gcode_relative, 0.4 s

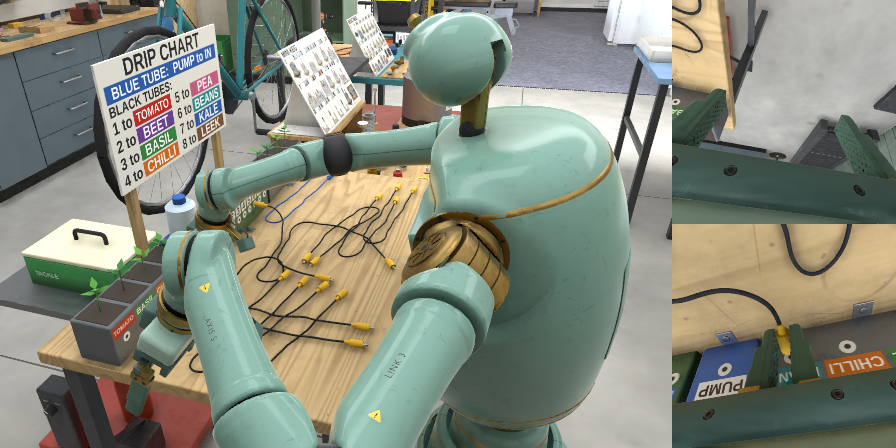R 616 8 60, 30 0 -95, 0 100 0, 13. L 459 360 166, 43 -1 -90, 0 100 -1, 110. Base. Camera 63 799 692, 28 -83 -49, -95 -31 -2

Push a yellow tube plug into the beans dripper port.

T1 G91 G1 X4.0 Y0.6 Z-8.6 A0.0 B0.2 C0.2 S0.0
